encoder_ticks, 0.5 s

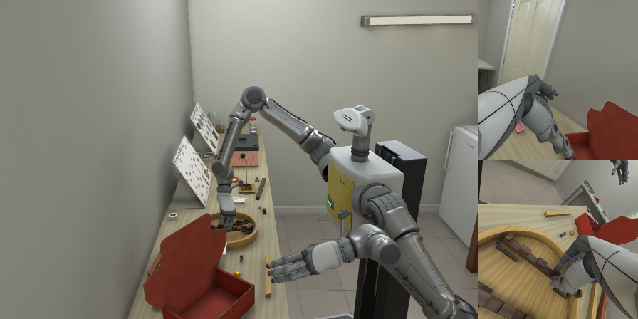R joints 126 50 -146 112 -159 -21 -125, 538 -181 57, 22 -3 -97, -11 99 -6, 2, tips 16 38 134, 17 64 135, 7 48 70, -11 45 62. L joints -11 62 51 130 -112 63 -107, 479 434 308, 70 -51 -50, -69 -67 -28, 104, tips 9 10 133, 25 -112 135, 6 -113 135, -11 -113 131. Torso joints 675. Base. Camera 753 1268 948, -18 -91 -37, -98 20 -2
3480,2616,381,3317,240,1814,631,2,16,38,134,17,64,135,7,48,70,-11,45,62,1928,2753,2629,3522,769,2768,832,104,9,10,133,25,-112,135,6,-113,135,-11,-113,131,675,0,0,2048

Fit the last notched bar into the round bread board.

3453,2608,382,3311,273,1826,583,0,17,44,132,18,57,133,6,48,70,-11,45,63,1928,2752,2630,3522,770,2767,832,104,9,10,133,25,-112,135,6,-113,135,-11,-113,131,675,0,0,2048
